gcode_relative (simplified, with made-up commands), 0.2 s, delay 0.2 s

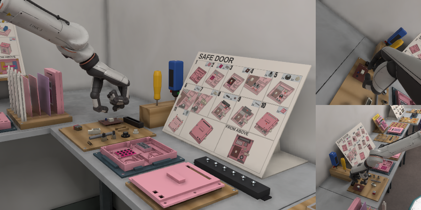R 624 -374 46, 1 1 -100, 54 -84 0, 5, tips 24 47 155, 25 86 157, 9 62 106, -14 57 93, -31 55 84. Base. Camera -509 -517 362, 97 -2 -25, -2 -100 1

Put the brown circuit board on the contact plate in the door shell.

G91 G1 X4.8 Y-0.5 Z-11.8 A0.0 B0.0 C0.0 S5.0
